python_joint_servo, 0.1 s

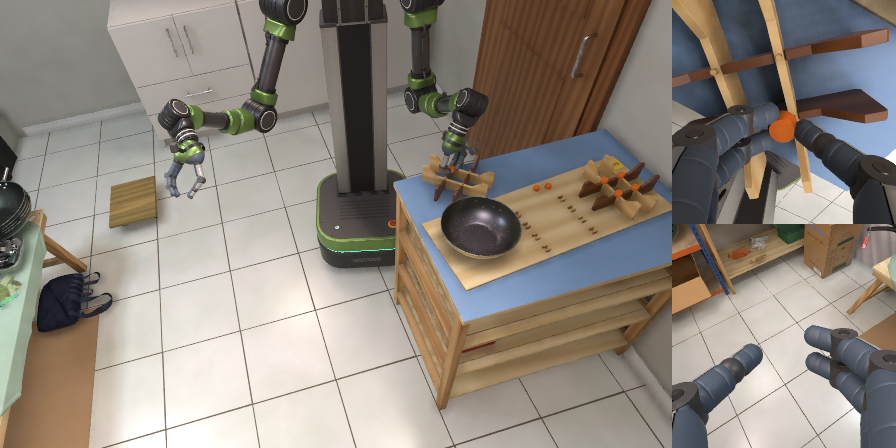R joints 42 26 102 60 -94 65, 645 -526 267, 79 -20 -57, -25 -97 0, 32, tips 0 -25 146, 12 24 147, -12 24 147. L joints 21 0 125 36 -107 126, 438 300 99, -3 5 -100, 65 -76 -6, 12, tips 0 16 145, 12 -12 147, -12 -14 146. Torso joints 572. Base. Camera 1598 -10 1206, -65 -6 -76, 1 100 -8
right.servo_j([0.728, 0.458, 1.778, 1.039, -1.636, 1.139])
right.gripper.move(0.032)
right.move_thumb(0.000, -0.025, 0.146)
right.move_index(0.012, 0.024, 0.147)
right.move_middle(-0.012, 0.024, 0.147)
left.servo_j([0.369, 0.002, 2.184, 0.631, -1.872, 2.194])
left.gripper.move(0.012)
left.move_thumb(0.000, 0.016, 0.145)
left.move_index(0.012, -0.012, 0.147)
left.move_middle(-0.012, -0.014, 0.146)
torso.move(0.572)
base.move(0.000, 0.000, 0.000)

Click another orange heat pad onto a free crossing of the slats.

left.servo_j([0.332, -0.047, 2.172, 0.630, -1.817, 2.163])
left.gripper.move(0.000)
left.move_thumb(0.000, 0.003, 0.140)
left.move_index(0.012, -0.002, 0.142)
left.move_middle(-0.012, -0.006, 0.143)
